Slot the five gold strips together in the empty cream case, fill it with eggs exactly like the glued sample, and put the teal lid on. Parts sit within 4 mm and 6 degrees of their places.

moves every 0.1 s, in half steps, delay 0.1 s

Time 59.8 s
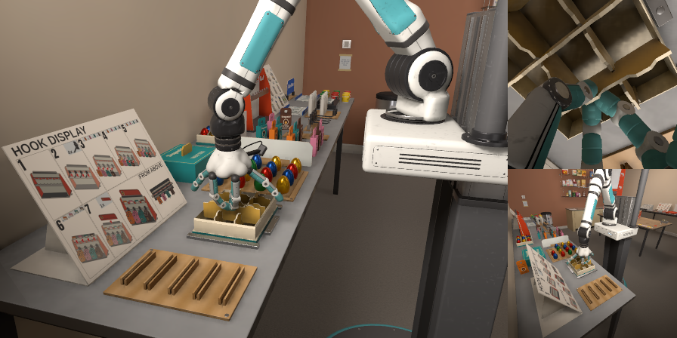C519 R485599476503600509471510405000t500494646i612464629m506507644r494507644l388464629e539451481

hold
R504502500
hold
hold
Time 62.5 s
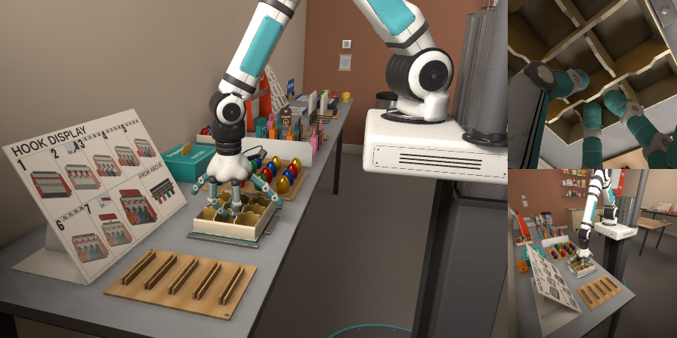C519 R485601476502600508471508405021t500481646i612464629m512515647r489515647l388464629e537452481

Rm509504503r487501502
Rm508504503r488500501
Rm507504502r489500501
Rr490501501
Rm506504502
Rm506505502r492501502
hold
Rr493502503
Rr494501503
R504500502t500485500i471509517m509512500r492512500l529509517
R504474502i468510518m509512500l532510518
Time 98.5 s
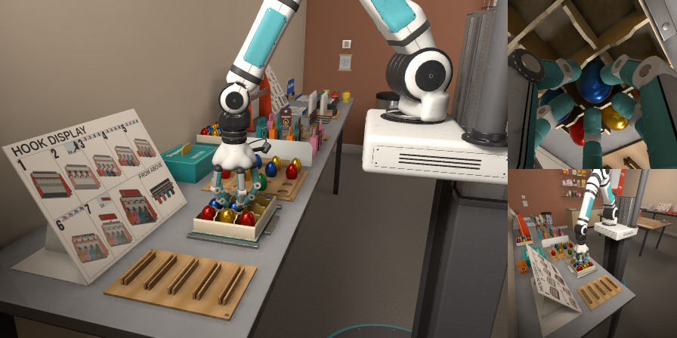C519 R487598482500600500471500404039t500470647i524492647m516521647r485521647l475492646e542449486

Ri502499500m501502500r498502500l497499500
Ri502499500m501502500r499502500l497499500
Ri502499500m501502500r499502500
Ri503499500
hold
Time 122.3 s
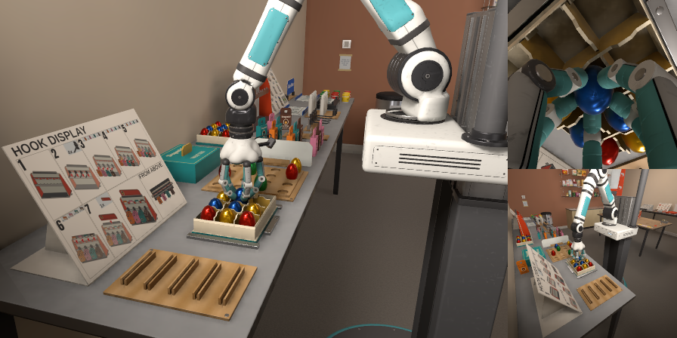C519 R491597494500600500471500404029t500479647i520494646m514519647r486519646l479493646e543447492

hold
Rt500497500i502499500m501502500r499502500l498499500
hold
Ri502499500m501502500r499502500l498499500
Rt500497500i502500500m501502500r499502500l498499500
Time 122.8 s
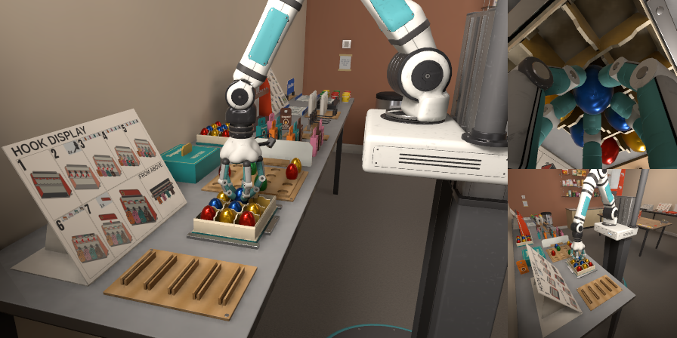C519 R491597495500600500471500404033t500477647i522493647m515521647r485521647l477493646e543447492

Rt500497500i502499500m502502500r498502500l498499500
Rt500497500i502499500l498499500
Rt500496499i502499499m502502499r498502500l498499499
Rt500496500i502499500m502502500r499502500l497499500
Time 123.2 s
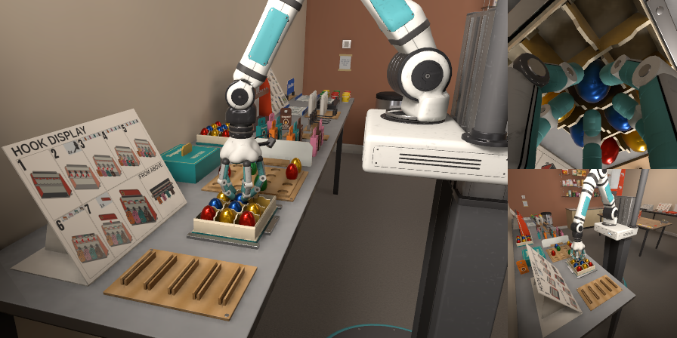C519 R491597495500600500471500404039t500474647i524492647m516523647r483523646l475492646e543447492

Ri503499500l497499500
Rt500498500i504499500m501501500l497499500
Rl498500500
hold
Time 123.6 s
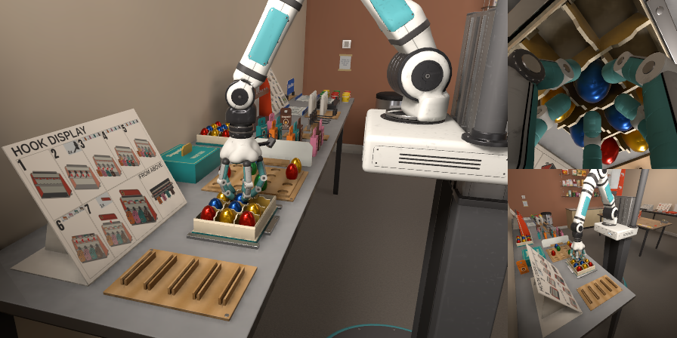C519 R491597495500600500471500404044t500470647i527491646m518524647r482524646l472491646e543447492

R502496502t500498500i503499501m501501500r499502500l498500501
R502484502t500497500i504499501m502503500r498503500l497499501
R504470508
R507466530l498499500
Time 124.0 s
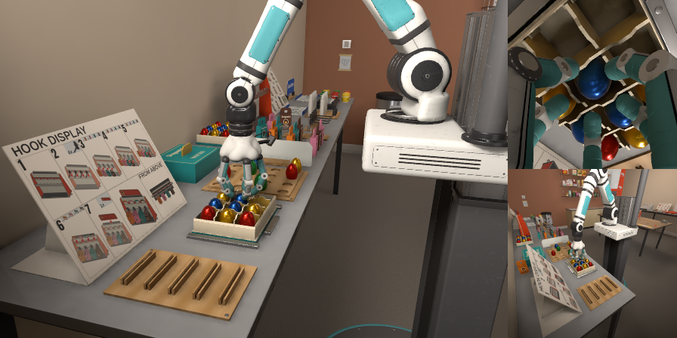C519 R491595495500600500471500404049t500467647i530490647m519526647r481526646l470490647e544447492

R510470554
R512480580
R513490598
R515496610
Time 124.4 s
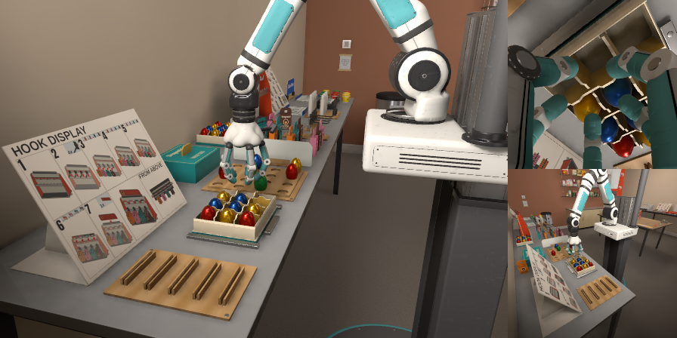C519 R492590508500600500471500404051t500467646i532490647m520527647r480527647l469490647e550444497

R517498615
R517500615
R517500615
R517498615
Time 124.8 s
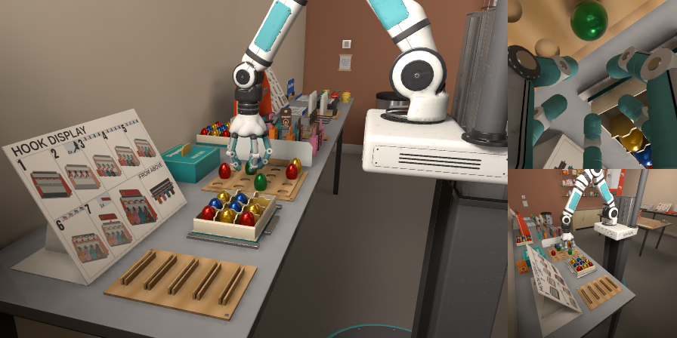C519 R495590533500600499471499404051t500467646i532490647m520527647r480527647l468490647e551445508

R517498615
R517498615
R517498615
R517498613
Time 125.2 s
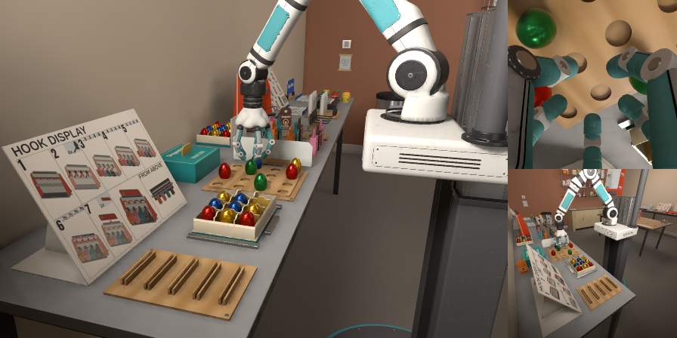C519 R498590559500600499471499404051t500467646i532490647m520527647r480527647l468490647e551448519

R517500611
R515504600
R511508584
R508514560
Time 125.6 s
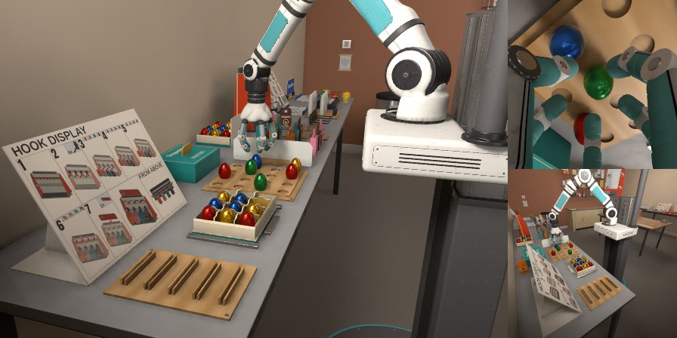C519 R501591582500600499471499404051t500467646i532490647m520527647r480527647l468490647e551454531

R507518536
R504512516
hold
hold
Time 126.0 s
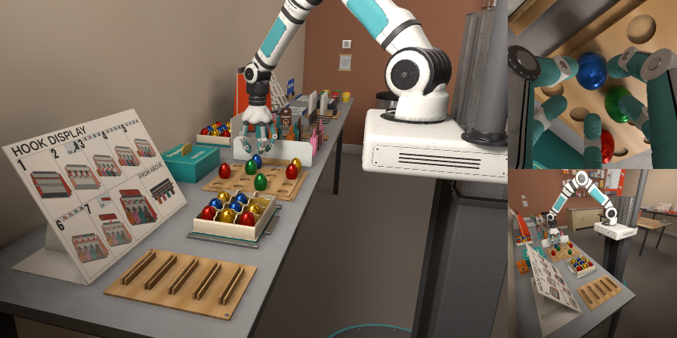C519 R501594590500600500472500404051t500467646i532490647m520527647r480527647l468490647e550459537

hold
hold
hold
R502498496
hold
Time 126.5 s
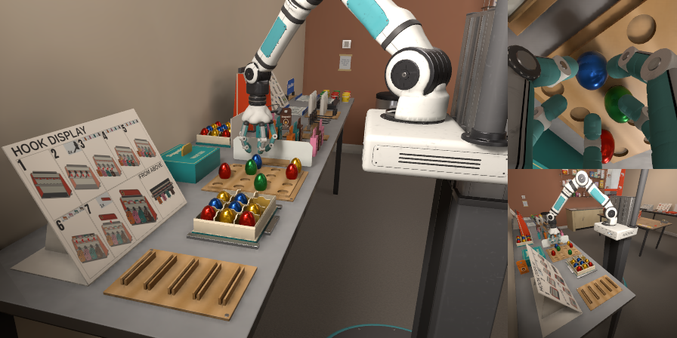C519 R501594589500600500471500404051t500467646i532490647m520527647r480527647l468490647e550459537

hold
hold
R498516500t500503500i496501500m498497500r502497500l503501500
R498536500t500505500i494502500m497496500r503496500l505502500
R500542498
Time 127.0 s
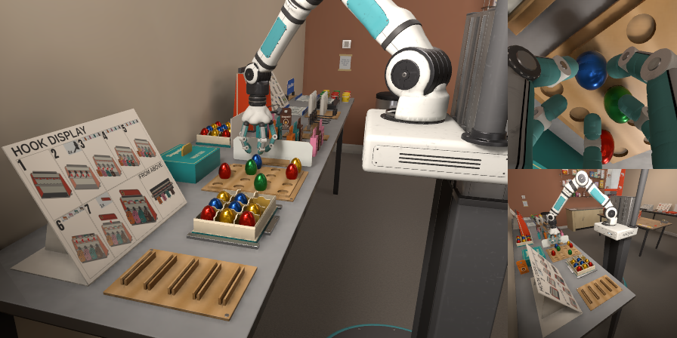C519 R501595589500600500471500404050t500467646i531490647m520527647r481527647l469490647e550459537

R502534498t500505500i494502500m497496500r503496500l505502500
R502518498t500505500i494502500m497496500r503496500l505502500
Rt500505500i494502500m497496500r503496500l505502500
Rt500505500i494502500m497496500r503496500l505502500
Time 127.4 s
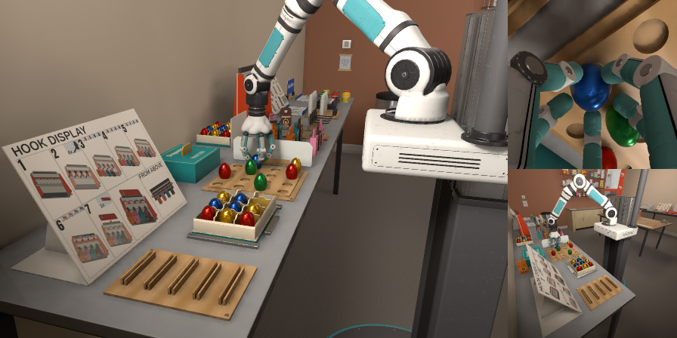C519 R501603589500600500471500404038t500473647i524492647m516522647r484522647l475492647e547463540

Rt500505500i494502499m497496500r503496500l505501500
R500496500t500499500i499500499m497496500r500499500l501500500
R500482500t500502499i495501498m498498499r502497498l504501498
R502464498t500506497i491503495m496495496r505493496l509502495
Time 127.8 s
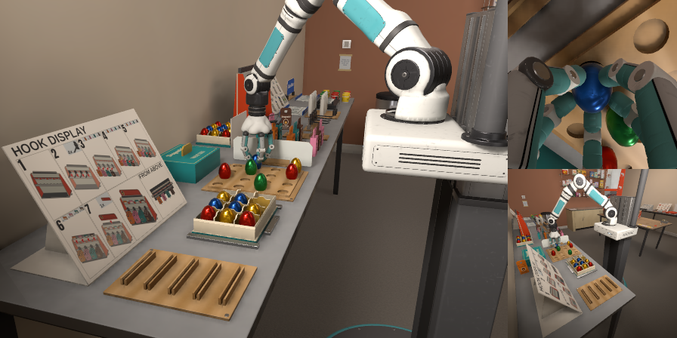C519 R501602589500600500471500404032t500477647i521493648m514519647r486520648l477493648e547463540

R502442490t500510495i486504493m494492494r508490494l513504493
R503430478t500510495i485504493m493490494r508489494l514504493
R502432446t500509496
R501444412i487504494
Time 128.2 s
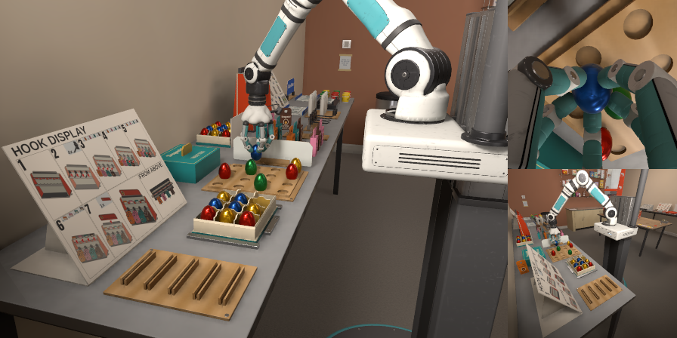C519 R501591587500600500471500404029t500478646i520494647m513518646r486519646l478494646e551456535

R501466390
R502486380
R502498378
R502498378
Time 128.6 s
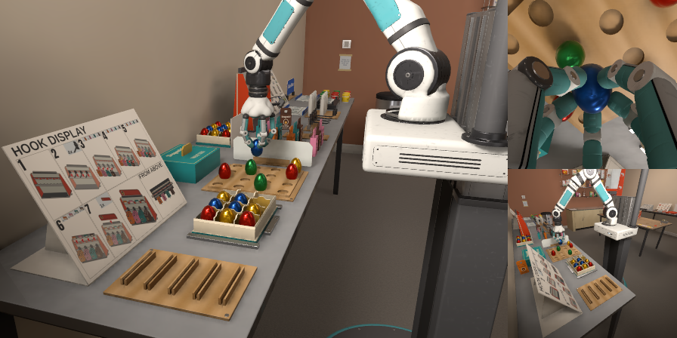C519 R501584565500600501471501404029t500478646i520494647m513518646r487519646l478494646e556446521

R502498376
R502498376
R502500378
R502500378
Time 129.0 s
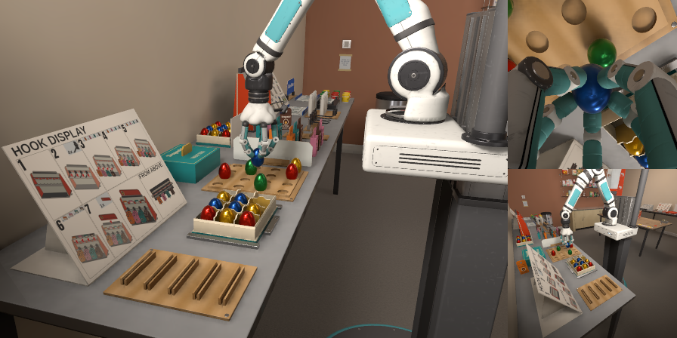C519 R502583537500600501471501404029t500478646i520494647m513518646r487519646l478494646e558441508

R504498378
R502498380
R501504388
R501510400
